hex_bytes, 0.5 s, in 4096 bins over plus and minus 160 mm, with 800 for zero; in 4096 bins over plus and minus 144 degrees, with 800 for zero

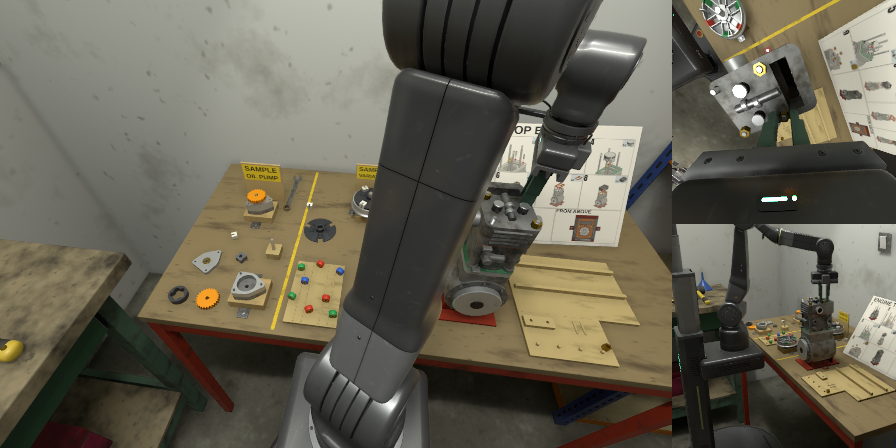R 351 385 449, 0 100 0, 45 0 89, 17. Base. Head 9 46. Camera 1517, 0 72 70, 100 0 0

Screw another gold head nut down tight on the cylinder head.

8017FC7FE8007FF6A3FEE800800800800800
